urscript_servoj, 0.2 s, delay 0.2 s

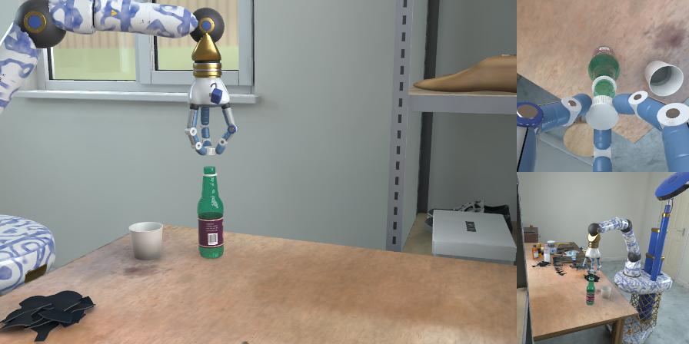R joints -28 31 0 67 0 82 -160, 530 246 993, 1 0 -100, -99 -13 -1, 24, tips 0 -20 146, 16 9 145, -18 10 146. Torso joints 418. Camera 1057 -810 1174, -36 91 -20, 93 37 0
servoj([-0.4818, 0.5359, -0.0004, 1.1621, -0.0001, 1.4375, -2.7859])
rq_move(212)
set_thumb([0.000, -0.020, 0.146])
set_index([0.016, 0.009, 0.145])
set_middle([-0.018, 0.010, 0.146])
set_torso([0.418])

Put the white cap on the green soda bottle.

servoj([-0.4742, 0.5321, 0.0044, 1.2487, -0.0024, 1.3540, -2.7884])
rq_move(239)
set_thumb([0.000, -0.001, 0.136])
set_index([-0.007, -0.003, 0.131])
set_middle([0.007, -0.006, 0.130])
